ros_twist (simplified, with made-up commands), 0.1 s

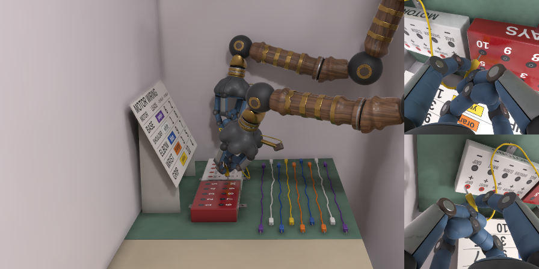R 687 -324 149, 20 21 -96, 42 86 28, 0, tips 0 18 150, 15 7 178, 0 -25 111, -13 -2 179. L 670 -69 89, 40 -39 -83, -59 59 -56, 0, tips 0 -18 148, 14 -1 179, 0 24 111, -13 0 178. Base. Camera 522 1474 600, 14 -96 -25, -99 -12 -6

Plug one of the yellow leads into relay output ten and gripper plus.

right_twist: {linear: {x: -0.048, y: -0.025, z: -0.002}, angular: {x: -0.29, y: 0.17, z: 0.55}}
right_gripper: {position: 0.000}
right_thumb: {thumb_x: 0.000, thumb_y: 0.000, thumb_z: 0.000}
right_index: {index_x: 0.000, index_y: 0.000, index_z: 0.000}
right_middle: {middle_x: 0.000, middle_y: 0.000, middle_z: 0.000}
right_ring: {ring_x: 0.000, ring_y: 0.000, ring_z: 0.000}
left_twist: {linear: {x: 0.000, y: 0.000, z: 0.000}, angular: {x: 0.00, y: 0.00, z: 0.00}}
left_gripper: {position: 0.000}
left_thumb: {thumb_x: 0.000, thumb_y: 0.000, thumb_z: 0.000}
left_index: {index_x: 0.000, index_y: 0.000, index_z: 0.000}
left_middle: {middle_x: 0.000, middle_y: 0.000, middle_z: 0.000}
left_ring: {ring_x: 0.000, ring_y: 0.000, ring_z: 0.000}
cmd_vel: {linear: {x: 0.000, y: 0.000}, angular: {z: 0.00}}
